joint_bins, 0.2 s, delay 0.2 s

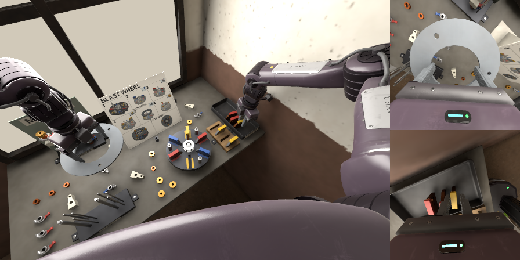R joints 95 42 -130 73 -55 13 -153, 545 -346 850, 0 0 -100, -99 -12 0, 24. L joints 120 54 -129 109 -71 11 15, 456 279 990, 0 0 -100, 81 -59 0, 96. Torso joints 778. Base. Camera 128 -14 1477, 55 -12 -83, -21 -98 0

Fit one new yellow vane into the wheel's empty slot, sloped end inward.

131 129 128 130 126 128 128 63 128 128 128 128 128 128 128 255 128 128 128 128
